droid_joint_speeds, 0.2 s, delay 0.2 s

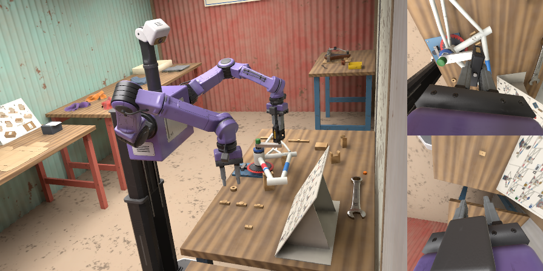R joints 152 39 19 111 -31 -71 -64, 471 -280 281, 0 0 -100, 90 43 0, 39. L joints 125 60 50 101 -47 -94 -49, 505 331 255, 0 0 -100, 94 -35 0, 21. Torso joints 829. Base. Camera 932 -1422 933, -40 84 -35, 91 38 -13

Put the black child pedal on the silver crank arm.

[0.02, 0.00, 0.00, 0.00, 0.02, -0.02, 0.00, 0.58, -0.29, 0.11, 0.39, 0.01, -0.06, -0.20, -1.91, 1.00, -0.007, 0.000, 0.000, 0.00]
